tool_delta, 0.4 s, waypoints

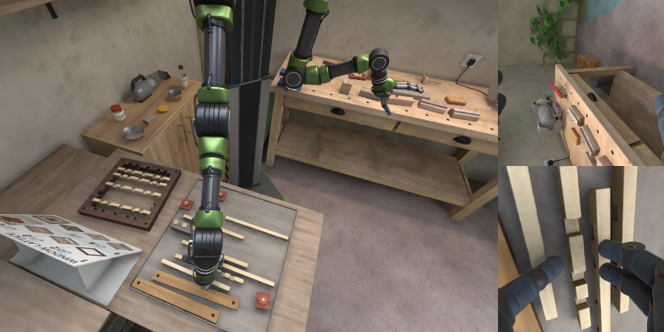R -85 837 259, 11 95 29, 31 -31 90, 30, tips 0 -24 145, 12 23 146, -12 23 147. L 711 565 904, 87 42 -27, -40 91 13, 126, tips 0 75 145, 12 -74 147, -12 -74 147. Base. Camera 882, 3 75 66, 100 -4 0

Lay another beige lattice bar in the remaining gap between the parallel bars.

R500491496500500500501t500500500i500500500m500500500 L500500500i500500500m500500500 B500500500
